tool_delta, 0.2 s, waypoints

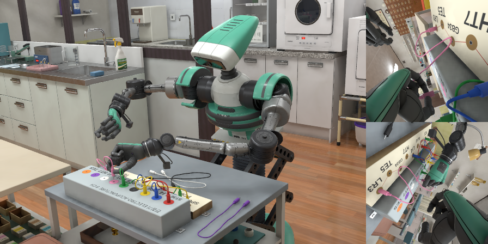R -347 500 1536, -71 43 -56, 62 1 -79, 12, tips 17 28 106, 18 66 107, 7 43 74, -10 40 66, -22 39 59. L -278 562 1350, -64 39 -67, 74 8 -66, 1, tips 19 -35 106, 19 -56 108, 7 -46 62, -10 -43 56, -22 -42 51. Base. Camera 676, -1 28 96, 100 5 0

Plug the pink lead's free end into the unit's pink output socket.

R500500500500500500501t500500500i501501500m500500499r500500499l500500500 L507500503500500499499t501493497i501507496m500500500r500500500l500500500 B500500500
